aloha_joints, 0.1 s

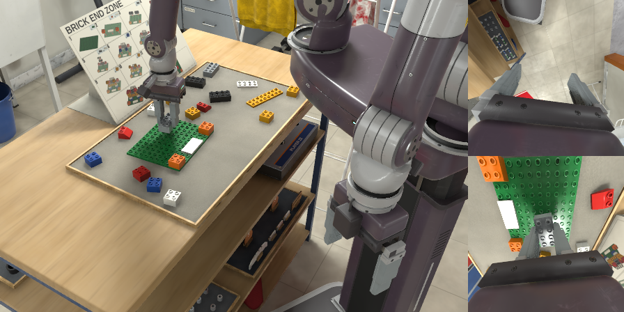R joints 47 52 29 88 3 12 86, 315 -458 66, 0 2 -100, 70 -71 -2, 30. L joints 17 8 28 124 0 20 -17, 317 265 259, 0 0 -100, 0 100 0, 94. Torso joints 895. Base. Camera 713 592 832, -39 -68 -62, -87 49 1
[0.292, 0.131, 0.497, 2.164, 0.004, 0.351, -0.296, 1.00, 0.820, 0.902, 0.508, 1.532, 0.053, 0.215, 1.495, 0.32, 0.895, 0.000, 0.000, 0.000]

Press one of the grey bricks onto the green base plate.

[0.292, 0.132, 0.496, 2.163, 0.001, 0.352, -0.293, 1.00, 0.872, 0.996, 0.452, 1.410, 0.023, 0.288, 1.594, 0.22, 0.895, 0.000, 0.000, 0.000]
